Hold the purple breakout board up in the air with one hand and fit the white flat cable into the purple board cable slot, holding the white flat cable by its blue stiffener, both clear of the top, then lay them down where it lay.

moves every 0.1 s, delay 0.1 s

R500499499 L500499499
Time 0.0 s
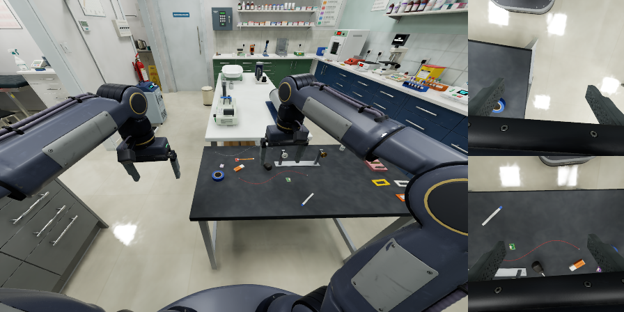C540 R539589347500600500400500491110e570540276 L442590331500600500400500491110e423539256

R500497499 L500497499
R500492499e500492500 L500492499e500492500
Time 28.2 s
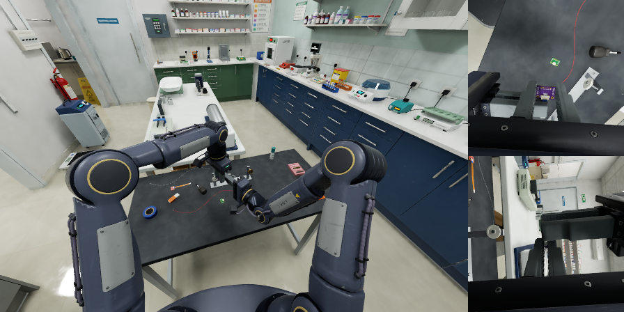C540 R490627368433500574500400500012e564558311 L485627363501600501433500574025e440554299

hold
R501499498
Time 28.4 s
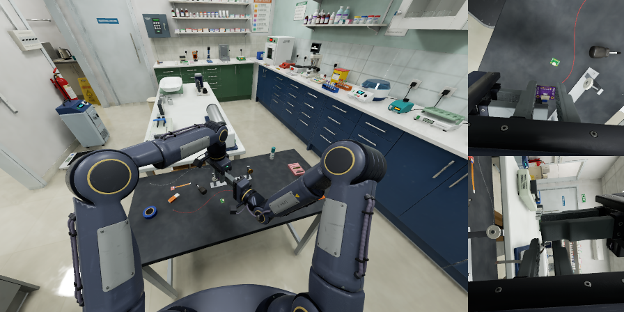C540 R489626368433500574500400500016e564558311 L485627362501600501433500574025e440554299

R505499493
R509499488
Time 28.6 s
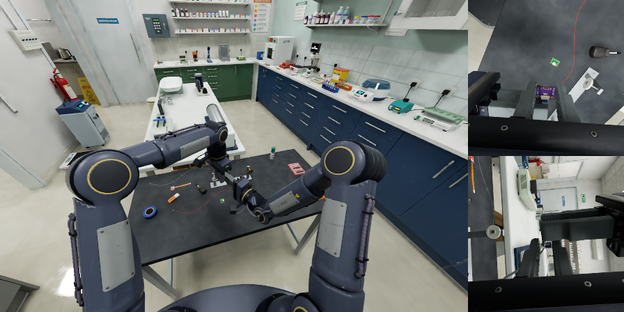C540 R490626368433500574500400500016e564558311 L485627362501600501433500574025e440554299

R507499491
hold
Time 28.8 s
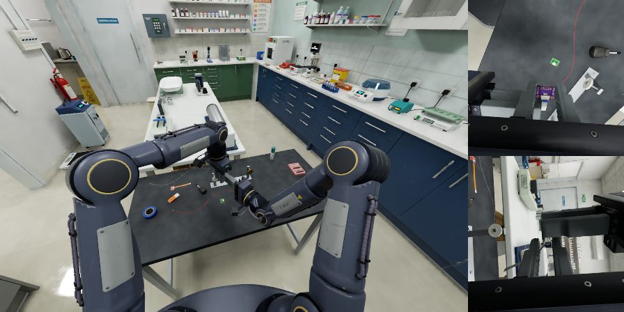C540 R491626366433500574500400500016e565557310 L485627362501600501433500574025e440554299

R500500499
hold
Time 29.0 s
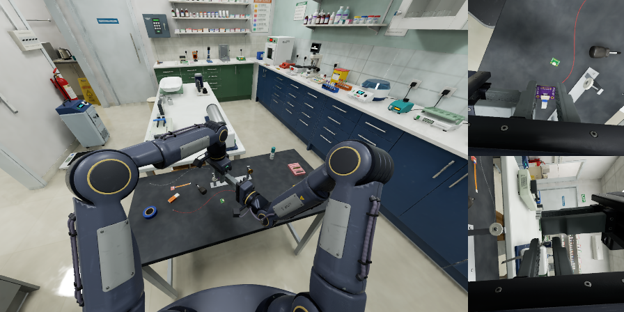C540 R492626365433500574500400500016e565557310 L485627363501600501433500574025e440554299

R502499498 L498499499
R513498498498500498500 L489500500500501500500
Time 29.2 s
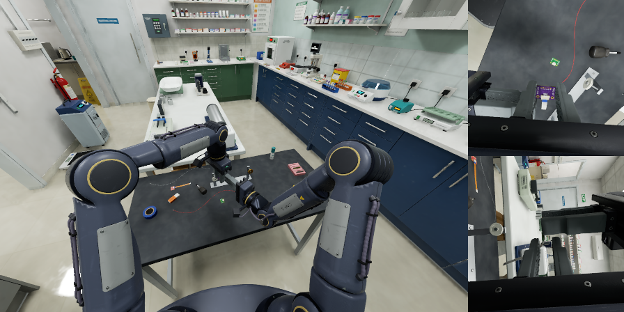C540 R492626365433500574500400500016e565557310 L485627363501600501433500574025e440554299

R524496500496500496500e519489479 L478500502500502500500
R529494506495500495500 L467501504500503500500
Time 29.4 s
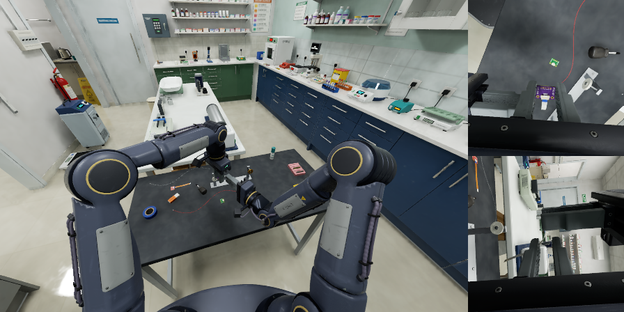C540 R493626365433501574499400500016e567556308 L484627363501600501433500574025e439554298

R529494512494500495500 L459501506500504500500
R529493515493500494500 L454502507500504500500
